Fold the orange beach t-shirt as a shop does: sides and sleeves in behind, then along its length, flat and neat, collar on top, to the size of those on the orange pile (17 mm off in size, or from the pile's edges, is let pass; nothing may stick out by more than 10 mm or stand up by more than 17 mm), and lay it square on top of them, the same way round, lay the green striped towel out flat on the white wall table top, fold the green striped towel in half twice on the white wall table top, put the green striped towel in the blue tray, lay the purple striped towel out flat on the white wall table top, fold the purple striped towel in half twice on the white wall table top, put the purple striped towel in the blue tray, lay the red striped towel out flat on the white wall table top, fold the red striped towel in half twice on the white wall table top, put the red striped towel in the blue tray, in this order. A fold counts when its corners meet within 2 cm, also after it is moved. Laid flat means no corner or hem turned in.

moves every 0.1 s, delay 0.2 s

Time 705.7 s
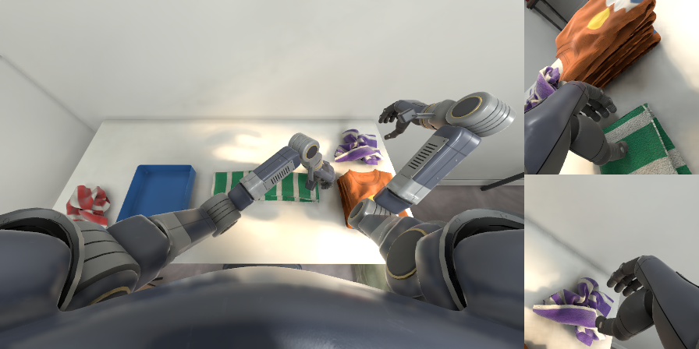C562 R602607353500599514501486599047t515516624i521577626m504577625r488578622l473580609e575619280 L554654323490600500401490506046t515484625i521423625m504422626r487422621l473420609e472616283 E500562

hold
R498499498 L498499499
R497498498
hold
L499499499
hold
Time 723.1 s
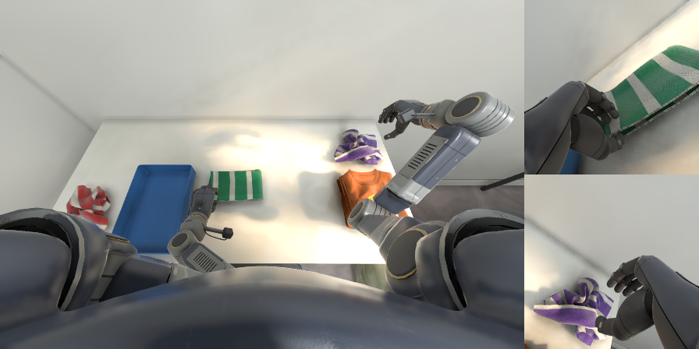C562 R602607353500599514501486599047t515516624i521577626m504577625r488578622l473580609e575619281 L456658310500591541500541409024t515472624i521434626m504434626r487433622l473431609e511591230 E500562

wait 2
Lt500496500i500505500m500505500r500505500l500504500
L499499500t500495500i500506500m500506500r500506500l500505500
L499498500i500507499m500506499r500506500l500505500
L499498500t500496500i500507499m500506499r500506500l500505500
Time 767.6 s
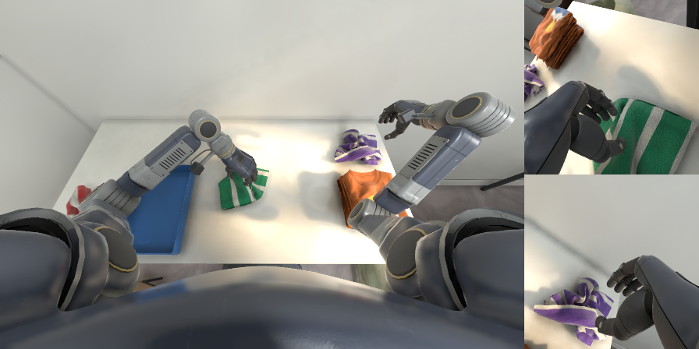C562 R602607352500599514501486599047t515516624i521577626m504577625r488578622l473580609e575619280 L481638320483598507409481537035t515478624i521428625m504428625r487427622l472426609e408603287 E500562

L505504490502515503500
L504504490502515503500
L504505491503515503500
L504506491503515503500e505493511
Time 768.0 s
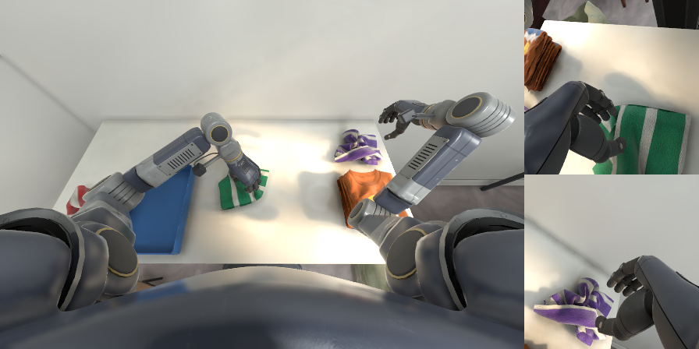C562 R602607352500599514501486599047t515516624i521577626m504577625r488578622l473580609e575619280 L483639317480597514421475556035t515478624i521428625m504428625r487427622l472426609e410601292 E500562

L504507490504516504500
L504509490504517503500
L504512490504517503500
L504514491505516503500
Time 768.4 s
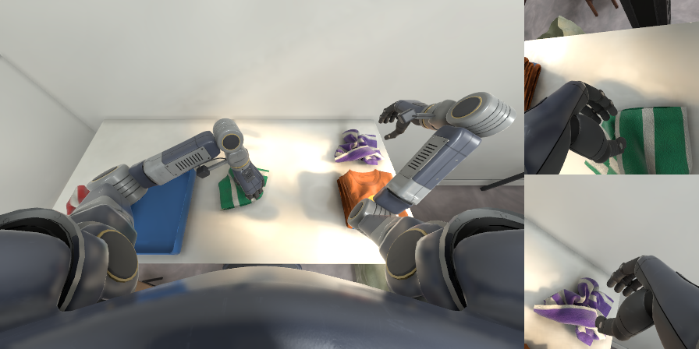C562 R602607352500599514501486599047t515516624i521577626m504577625r488578622l473580609e575619280 L485642313479595524438468572035t515478624i521428625m504428625r487427622l472426609e412599296 E500562

L503516492505514502500
L501517494504511502500
L499518498502508501500
L499518501502505500500
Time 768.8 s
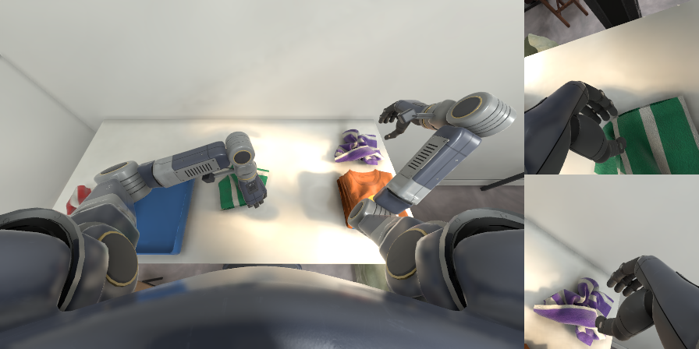C562 R602607352500599514501486599047t515516624i521577626m504577625r488578622l473580609e575619280 L487648310482592535458461582035t515478624i521428625m504428625r487427622l472426609e415599298 E500562

L498515502
L498512503501501500500
hold
hold
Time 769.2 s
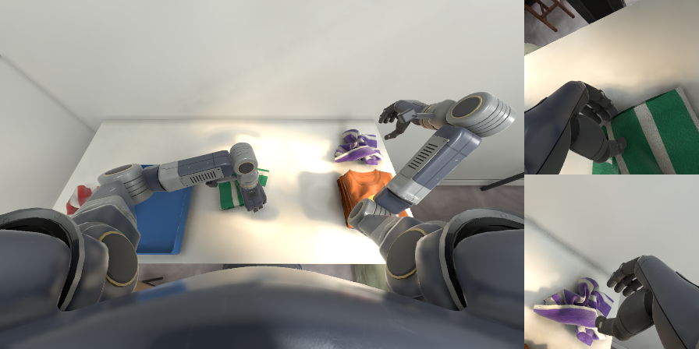C562 R602607352500599514501486599047t515516624i521577626m504577625r488578622l473580609e575619280 L487656311484591539465458584035t515478624i521428625m504428625r487427622l472426609e416600297 E500562

L500500499500500500500
hold
L499499499t500495500i500504500m500503500r500505500l500504500
L499499500t500494500i500505500m500504500l500505500
L498499502i500505500m500504500r500506500l500505500
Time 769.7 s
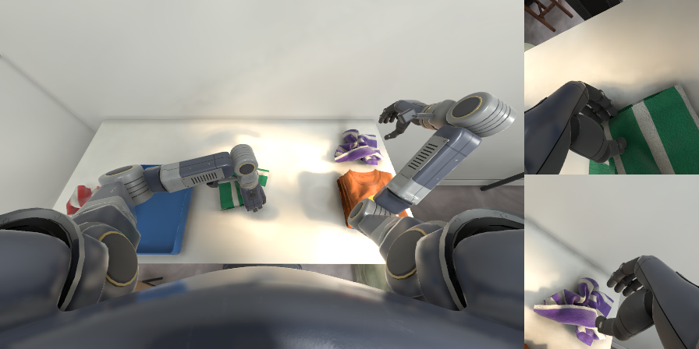C562 R602607352500599514501486599047t515516624i521577626m504577625r488578622l473580609e575619280 L487657311484591539466458584034t515478624i521428625m504429625r487428622l472426609e416601297 E500562

L498499502t500495500i500505500m500504500r500506500l500505500
L498499502t500496500i500505500m500504500r500506500l500505500
L499499502t500496500i500505500m500504500r500506500l500505500
L499498502t500496500i500505500m500504500r500506500l500505500
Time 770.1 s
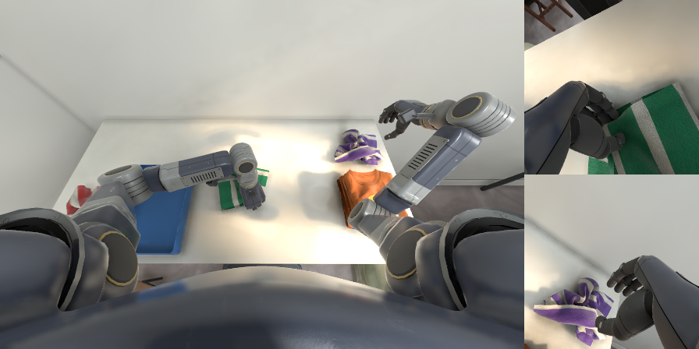C562 R602607352500599514501486599047t515516624i521577626m504577625r488578622l473580609e575619280 L486657312484591539466458584021t515471624i521435625m504434625r487436622l472433609e415600297 E500562

L499498501t500496500i500505500m500504500r500506500l500505500
L498499501t500495500i500505500m500504500r500506500l500505500
L498499502t500495500i500506500m500504500r500506500l501505500
L498499502t500495500i500506500m500504501r500506500l501505500
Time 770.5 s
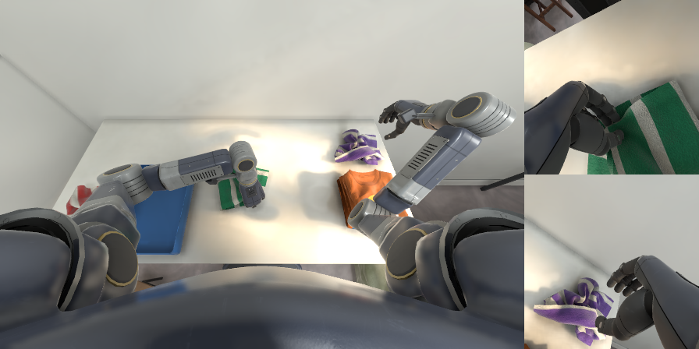C562 R602607352500599514501486599047t515516624i521577626m504577625r488578622l473580609e575619280 L486657313484591539466458584011t515466625i521441626m504439625r487443622l472440609e415600298 E500562

L499499502t500495499i500507499m500504500r500506499l500505500
L499499502t500494500i500507499m500505500r500505499l500505500
L499499501t500493499i500507498m500506499l500505500
Lt500497499i500507498m500506500l500504500
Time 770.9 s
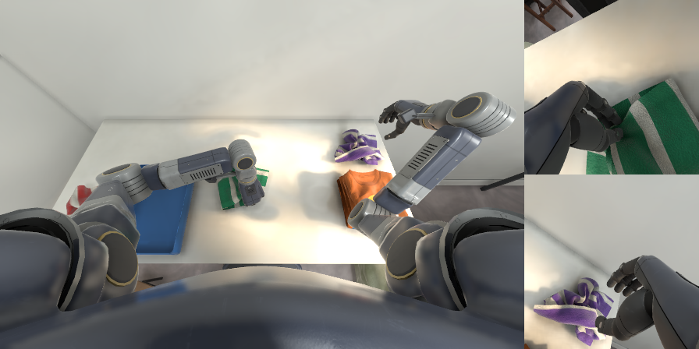C562 R602607352500599514501486599047t515516624i521577626m504577625r488578622l473580609e575619280 L485656314484591539466458584004t515463625i521446626m504443626r487451622l472446609e415599298 E500562

Li500504499m500506499
Lm500507499
Lt500489497i499505498m500502498
Lt501482495i499508497m501503498
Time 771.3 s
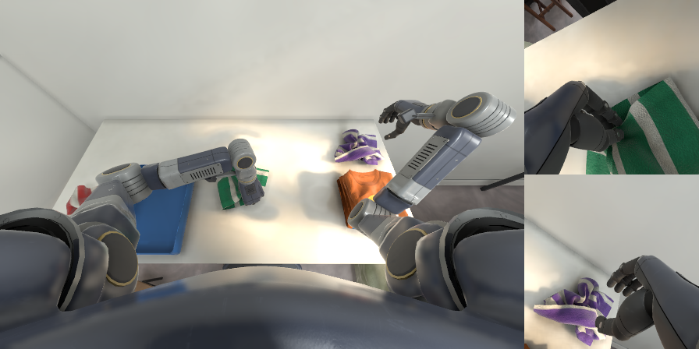C562 R602607352500599514501486599047t515516624i521577626m504577625r488578622l473580609e575619280 L485656315484591539466458584002t516466626i522448626m504449626r487453621l472451609e415599298 E500562

Lt501475492i498511496m501504497
Li498512495
Lt501477492m500506497
Li500513495
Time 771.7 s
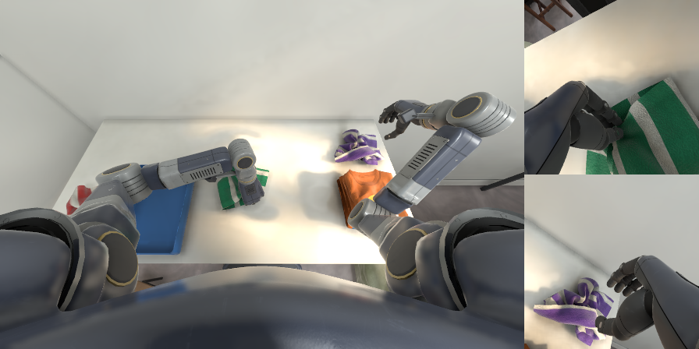C562 R602607352500599514501486599047t515516624i521577626m504577625r488578622l473580609e575619280 L485656315484591539466458584000t515463626i521448626m504448626r487453621l472451609e415599298 E500562

L499499499
L499496499499499500500
L498492500497497499500
L497488500496496498500
L496485501495494498500
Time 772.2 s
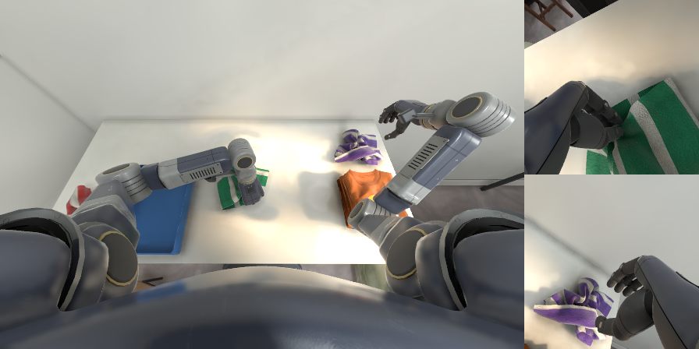C562 R602607352500599514501486599047t515516624i521577626m504577625r488578622l473580609e575619280 L485656315484591539466458584000t516462626i522447626m504447626r487453621l472451609e415599298 E500562

L495482501494492497500
L494482501494491497500
L494483500494490496500e492497497
L494483500494489496500
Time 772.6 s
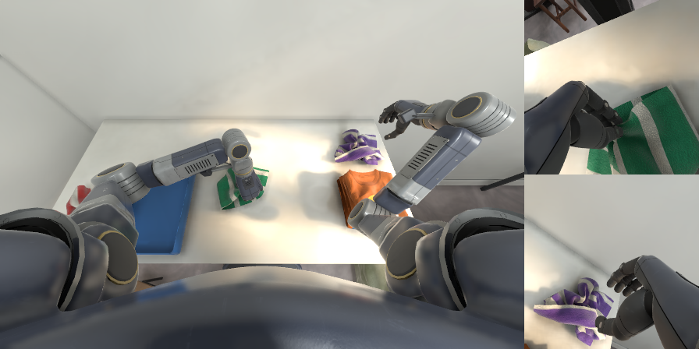C562 R602607352500599514501486599047t515516624i521577626m504577625r488578622l473580609e575619280 L484649315484594530457466584000t516461625i522447626m504447626r487453621l472451609e413599297 E500562

L494484500495488496500
L493485500495488496500
L493486500495487496500
L493487500495486496500
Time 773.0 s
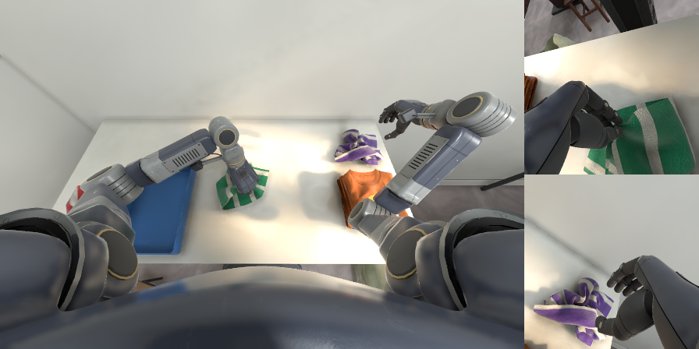C562 R602607352500599514501486599047t515516624i521577626m504577625r488578622l473580609e576619280 L481642315486597520442476578000t516461625i522447626m504448626r487453621l472451609e409598295 E500562

L493488499496487496500
L493490499497488496500
L495493499498490497500
L497495499498493498500
